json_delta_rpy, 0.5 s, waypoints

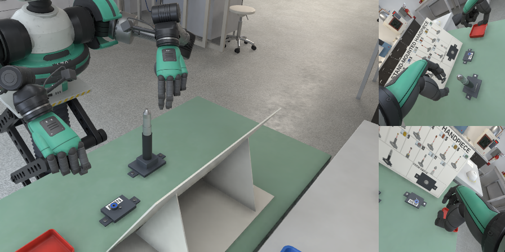R 530 -235 153, 3 7 -100, 100 0 3, 11, tips 17 28 106, 18 66 107, 6 43 75, -9 40 66, -21 39 60. L 528 47 218, 0 0 -100, -77 64 -1, 30, tips 15 -24 124, 23 -69 126, 6 -69 125, -10 -40 66, -22 -39 60. Base. Camera 1066 -528 656, -51 66 -55, 76 64 6

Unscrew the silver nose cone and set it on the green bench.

{"right": {"position": {"x": 0.0, "y": 0.1, "z": 0.1}, "thumb": {"thumb_x": 0.0, "thumb_y": -0.1, "thumb_z": 0.0}, "index": {"index_x": -0.2, "index_y": -0.1, "index_z": -0.1}, "middle": {"middle_x": 0.0, "middle_y": 0.0, "middle_z": 0.3}, "ring": {"ring_x": 0.0, "ring_y": -0.1, "ring_z": -0.1}, "little": {"little_x": 0.2, "little_y": 0.0, "little_z": 0.1}}, "left": {"position": {"x": -22.6, "y": -32.6, "z": 3.1}, "rotation": {"roll": -0.3, "pitch": 0.4, "yaw": -19.3}, "grip": 0.32, "thumb": {"thumb_x": -0.2, "thumb_y": 0.5, "thumb_z": 0.3}, "index": {"index_x": 0.0, "index_y": -0.2, "index_z": 0.0}, "middle": {"middle_x": 0.0, "middle_y": -0.2, "middle_z": 0.1}, "little": {"little_x": 0.7, "little_y": 0.3, "little_z": 0.0}}}
